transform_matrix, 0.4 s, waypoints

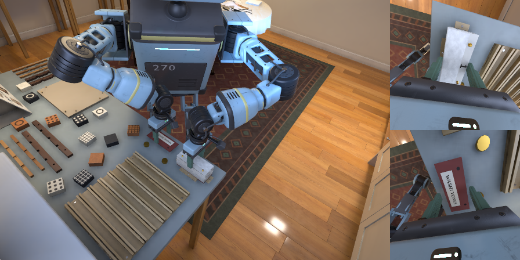R 318 -66 35, -1 0 -100, 70 -71 0, 66. L 470 56 57, 1 0 -100, 70 -71 0, 57. Base. Camera 993 -70 767, -69 14 -71, 12 99 8
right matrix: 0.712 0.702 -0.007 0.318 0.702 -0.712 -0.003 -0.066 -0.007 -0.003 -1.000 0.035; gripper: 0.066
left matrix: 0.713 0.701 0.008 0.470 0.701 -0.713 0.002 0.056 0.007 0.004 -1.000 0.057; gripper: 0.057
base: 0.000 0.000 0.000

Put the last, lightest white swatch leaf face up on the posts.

right matrix: 0.712 0.702 -0.005 0.317 0.702 -0.712 -0.002 -0.067 -0.005 -0.002 -1.000 0.016
left gripper: 0.051
